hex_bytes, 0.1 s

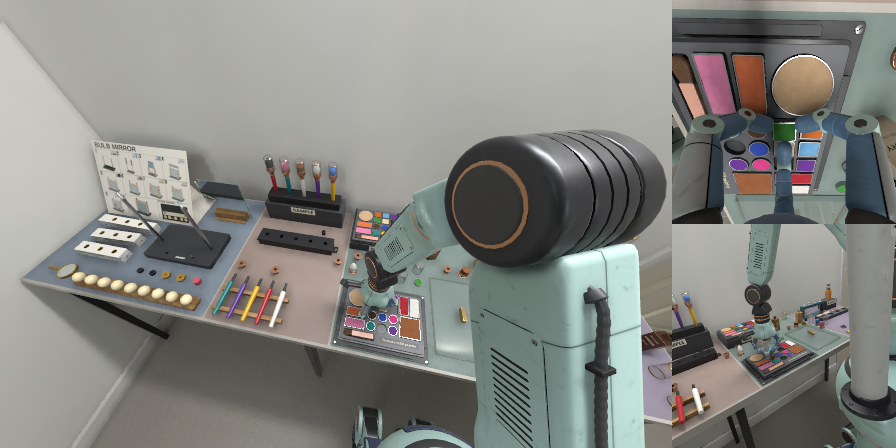R 113 693 272, 0 100 0, 65 0 76, 26, tips 0 -21 132, 19 11 132, -18 11 132. Base. Camera 713, 0 75 66, 100 0 0

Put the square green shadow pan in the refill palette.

800800800800800800EA48008008008078118057F27FE806800800800
